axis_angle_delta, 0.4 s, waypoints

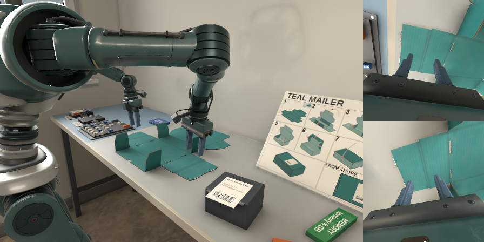R 464 -211 74, 0 12 -99, 1 99 12, 50. L 470 213 74, 1 -12 -99, -1 -99 12, 50. Base. Camera -92 -775 422, 63 72 -29, 75 -66 -2

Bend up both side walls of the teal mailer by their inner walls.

right position: -1.1 -4.4 -5.2; rotation: -1.00 0.07 0.00 3.0
left position: -0.9 4.5 -5.2; rotation: 1.00 -0.01 -0.01 2.5
base: 0.0 -0.1 0.0
